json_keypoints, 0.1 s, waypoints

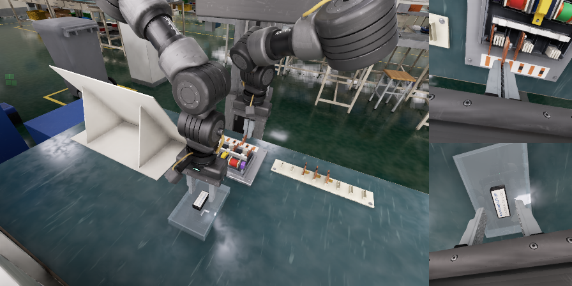R 515 -23 64, 0 0 -100, -15 -99 0, 46. L 253 51 88, 0 0 -100, -20 -98 -1, 2. Base. Camera 837 92 502, -75 -20 -62, -29 96 3
{"right": {"points": [514.8, -22.1, 184.1, 520.2, 10.3, 64.0, 510.1, -55.4, 64.2]}, "left": {"points": [252.6, 50.0, 207.8, 250.5, 39.9, 87.7, 254.9, 61.3, 87.8]}, "base": [0.0, 0.0, 0.000]}

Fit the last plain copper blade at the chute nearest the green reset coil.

{"right": {"points": [514.8, -21.3, 185.2, 520.2, 11.1, 65.1, 509.8, -54.5, 65.3]}, "left": {"points": [244.8, -4.3, 203.6, 243.1, -13.8, 83.6, 247.0, 5.8, 83.7]}, "base": [-0.3, 0.0, -0.001]}
